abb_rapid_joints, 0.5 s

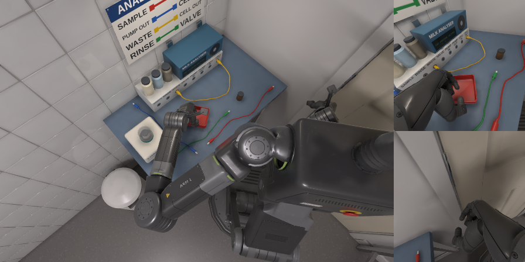R joints 13 13 -55 130 -34 -115 132, 360 -81 131, 64 30 -70, 25 -95 -17, 9, tips 17 30 106, 18 64 107, 6 44 74, -10 40 66, -22 39 60. L joints -60 40 41 129 64 -47 23, 219 403 72, 4 -39 -92, -95 -31 9, 9, tips 17 -30 106, 18 -64 108, 6 -43 74, -10 -40 66, -22 -39 59. Torso joints 370. Base. Camera -196 338 958, 37 6 -93, 18 -98 1
T_ROB_R: MoveAbsJ [12.7,12.6,-55.4,130.0,-33.6,-115.0,131.9], vmax, fine, tool0;
T_ROB_R: g_MoveTo 8.9;
T_ROB_R: Set_thumb [16.8,30.0,105.8];
T_ROB_R: Set_index [17.6,64.1,107.5];
T_ROB_R: Set_middle [6.4,43.6,74.3];
T_ROB_R: Set_ring [-10.2,40.1,66.1];
T_ROB_R: Set_little [-21.5,38.9,59.6];
T_ROB_L: MoveAbsJ [-59.7,40.4,41.3,128.7,64.2,-47.5,23.5], vmax, fine, tool0;
T_ROB_L: g_MoveTo 9.2;
T_ROB_L: Set_thumb [17.4,-29.7,106.3];
T_ROB_L: Set_index [17.7,-64.5,108.0];
T_ROB_L: Set_middle [5.8,-43.4,74.3];
T_ROB_L: Set_ring [-9.7,-40.2,65.9];
T_ROB_L: Set_little [-21.7,-39.5,59.4];
Set_torso [370.0];
Set_base [0.0,0.0,0.0];

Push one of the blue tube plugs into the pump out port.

T_ROB_R: MoveAbsJ [12.7,12.5,-55.4,129.9,-33.5,-114.9,131.9], vmax, fine, tool0;
T_ROB_R: g_MoveTo 9.5;
T_ROB_R: Set_thumb [16.9,29.8,105.9];
T_ROB_R: Set_index [17.5,63.7,107.3];
T_ROB_R: Set_middle [6.4,43.7,74.6];
T_ROB_R: Set_ring [-10.2,39.9,65.5];
T_ROB_R: Set_little [-21.3,38.9,59.7];
T_ROB_L: MoveAbsJ [-57.9,31.1,49.4,120.9,89.4,-62.4,-23.7], vmax, fine, tool0;
T_ROB_L: g_MoveTo 9.8;
T_ROB_L: Set_thumb [17.4,-29.7,106.4];
T_ROB_L: Set_index [17.3,-64.7,107.8];
T_ROB_L: Set_middle [5.7,-43.5,75.0];
T_ROB_L: Set_ring [-9.8,-40.2,65.8];
T_ROB_L: Set_little [-21.6,-39.5,59.5];
Set_base [0.0,0.1,0.0];
